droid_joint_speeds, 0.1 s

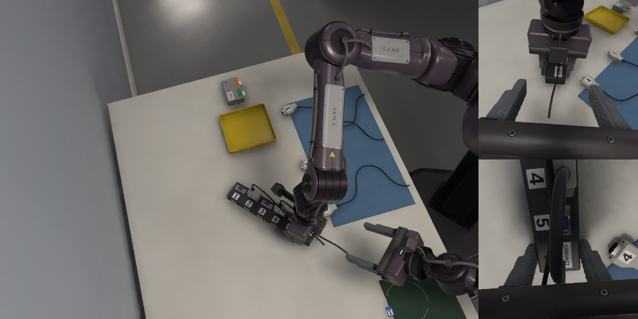R joints -57 135 42 96 -65 20 41, 512 -307 23, 0 0 -100, -100 -7 0, 50. L joints 96 24 -99 97 -23 14 -93, 500 -173 147, 6 -86 -50, -100 -7 0, 76. Torso joints 648. Camera 900 -115 1236, -33 -33 -88, -61 79 -7

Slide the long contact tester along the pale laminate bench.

[0.00, 0.00, 0.00, 0.00, 0.00, 0.00, 0.00, 0.43, 0.00, 0.00, 0.00, 0.00, 0.00, 0.00, 0.00, 0.31, 0.000]
